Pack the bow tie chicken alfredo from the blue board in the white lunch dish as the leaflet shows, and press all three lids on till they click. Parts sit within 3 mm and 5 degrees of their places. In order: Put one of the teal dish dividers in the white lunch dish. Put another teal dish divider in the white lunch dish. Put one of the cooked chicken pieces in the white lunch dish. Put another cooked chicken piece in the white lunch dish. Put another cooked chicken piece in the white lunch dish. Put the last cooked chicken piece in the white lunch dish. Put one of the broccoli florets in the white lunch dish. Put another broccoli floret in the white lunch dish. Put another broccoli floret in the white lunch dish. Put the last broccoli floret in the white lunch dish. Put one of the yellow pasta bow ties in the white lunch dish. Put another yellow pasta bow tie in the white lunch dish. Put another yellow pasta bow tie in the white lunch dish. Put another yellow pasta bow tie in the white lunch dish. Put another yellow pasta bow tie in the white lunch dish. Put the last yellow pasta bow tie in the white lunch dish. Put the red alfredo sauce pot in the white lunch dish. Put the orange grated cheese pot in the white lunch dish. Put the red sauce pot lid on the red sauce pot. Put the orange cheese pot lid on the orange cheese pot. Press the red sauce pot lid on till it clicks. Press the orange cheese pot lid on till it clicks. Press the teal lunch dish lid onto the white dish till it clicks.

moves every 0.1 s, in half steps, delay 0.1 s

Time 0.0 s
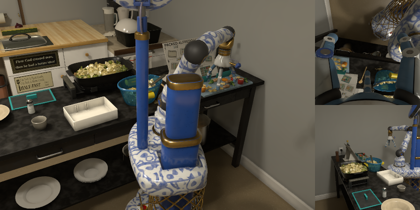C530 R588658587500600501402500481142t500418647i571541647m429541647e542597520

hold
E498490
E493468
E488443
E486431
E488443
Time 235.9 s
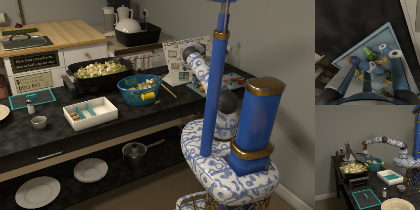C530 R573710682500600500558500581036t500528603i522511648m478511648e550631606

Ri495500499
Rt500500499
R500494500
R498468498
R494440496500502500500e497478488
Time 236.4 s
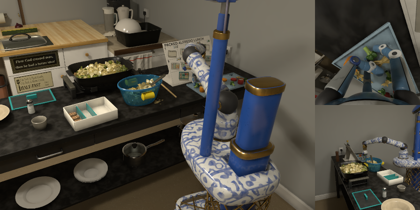C530 R573709682500600500558500581036t500528602i522511649m478511649e550629605

R487420487498508500500e492470479
R480410480498516500500e488462471
R472408472500522500500
R469412467500524500500
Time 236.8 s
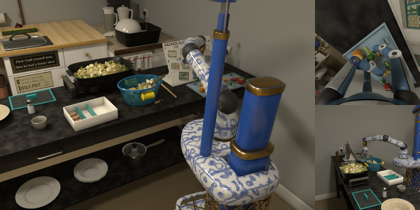C530 R570692679500600500565500576036t500528602i522511649m478511649e547621600

R467412467498524500500
R469414467498524500500
R469416467498522500500
R470422469498520500500e488476471
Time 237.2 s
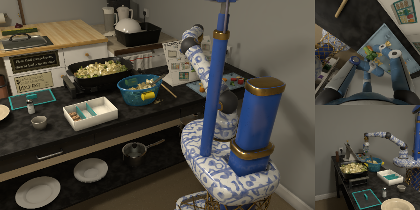C530 R563671671500600500578500563036t500528602i522511649m478511649e545612591

R476438476498514500500
R481458484498508500500
R493478491
hold
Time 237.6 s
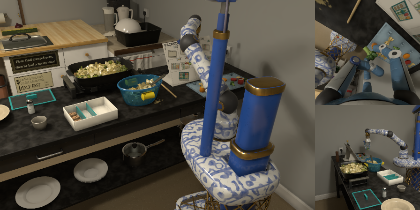C530 R559662667500600500582500557036t500528602i522511649m478511649e544609588

R500500500
hold
hold
hold
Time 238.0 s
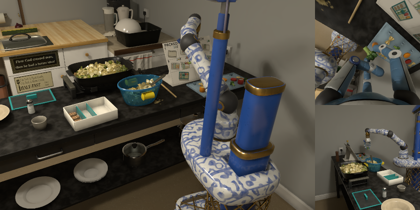C530 R559661667500600500582500557036t500528602i522511649m478511649e544609588

B501505506
B502514518
B503524532
B503533545
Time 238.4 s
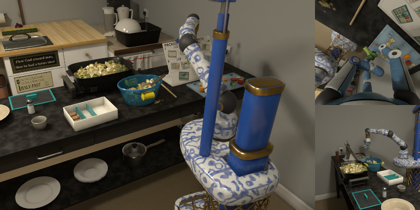C530 R550662665500600499580501560036t500528602i522511649m478511649e535609585

B504540556
B504548565
B505553572
B505556576
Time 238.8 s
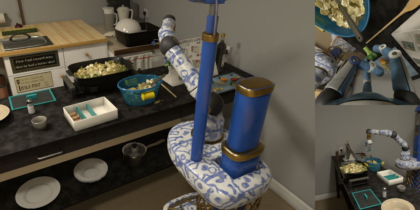C530 R508662652500600499569501572036t500528602i522511649m478511649e506610568

B505557578
B504557576
B504554573
B504550567
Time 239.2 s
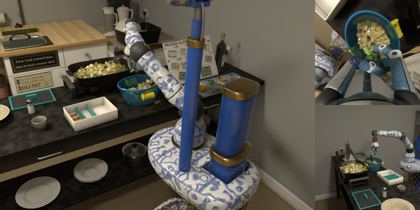C530 R458662623500600499551500586036t500528602i522511649m478511649e475610541

B505543558
B504535547
B503526536
B502516522
